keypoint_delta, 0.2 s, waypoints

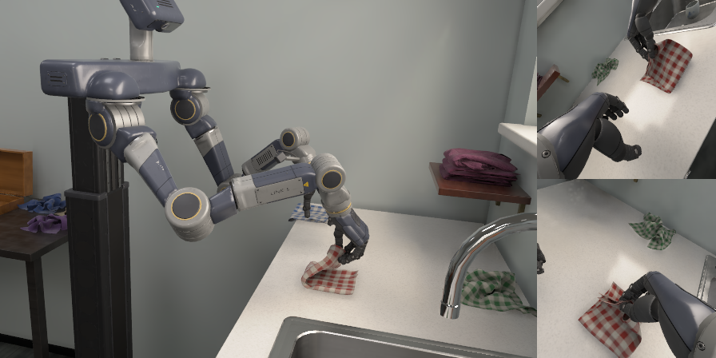R 194 452 1062, -26 91 34, 96 28 -2, 0, tips 16 47 123, 22 58 127, 4 57 124, -12 49 119, -27 52 110. L 165 440 1273, 0 100 0, -77 0 64, 65, tips 15 -7 125, 21 -86 125, 4 -86 125, -13 -87 122, -28 -89 109. Base. Camera 1442, 1 25 97, 100 -5 0

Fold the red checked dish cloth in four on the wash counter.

R525521492482489505481493506t504534478i497473488m501491496r500500500l500500500 L500500500504500497497500503t500499500i500500500m500500500r500500500l500500500
